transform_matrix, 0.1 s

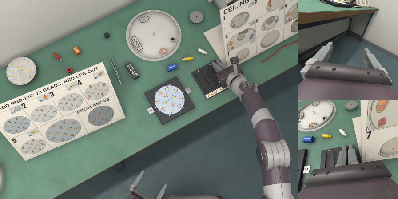R 741 -61 830, 70 35 -62, 45 -89 1, 7. L 289 205 738, 82 -51 -26, -53 -85 2, 94. Base. Camera 238 216 2218, 25 0 -97, -2 -100 0
right matrix: 0.550 0.453 0.701 0.741 0.288 -0.891 0.350 -0.061 0.784 0.009 -0.621 0.830; gripper: 0.007
left matrix: 0.234 -0.525 0.818 0.289 -0.125 -0.851 -0.510 0.205 0.964 0.017 -0.264 0.738; gripper: 0.094
base: 0.000 0.000 0.000

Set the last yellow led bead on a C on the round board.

right matrix: 0.549 0.453 0.702 0.740 0.286 -0.892 0.351 -0.061 0.785 0.009 -0.619 0.835; gripper: 0.008
left matrix: 0.234 -0.525 0.818 0.289 -0.125 -0.851 -0.511 0.205 0.964 0.017 -0.265 0.738
